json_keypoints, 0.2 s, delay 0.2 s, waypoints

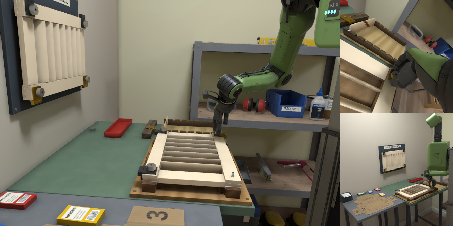R 188 -384 62, 1 0 -100, -46 -89 0, 31, tips 15 24 124, 24 69 125, 6 70 125, -10 41 66. Base. Camera 745 459 364, -37 -90 -23, -93 37 4
{"arm": {"points": [187.2, -383.9, 181.7, 199.8, -362.0, 61.7, 176.5, -406.8, 61.7], "thumb": [15.5, 23.9, 124.0], "index": [24.0, 69.3, 125.5], "middle": [6.4, 69.5, 125.0], "ring": [-10.0, 40.7, 65.7]}, "base": [0.0, 0.0, 0.000]}

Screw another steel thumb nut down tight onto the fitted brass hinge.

{"arm": {"points": [190.0, -385.4, 183.5, 199.1, -361.6, 63.5, 178.5, -407.6, 63.4], "thumb": [15.6, 23.7, 124.7], "index": [24.5, 70.0, 125.5], "middle": [6.1, 69.9, 125.1], "ring": [-10.0, 40.6, 65.0]}, "base": [-0.2, 0.0, -0.001]}
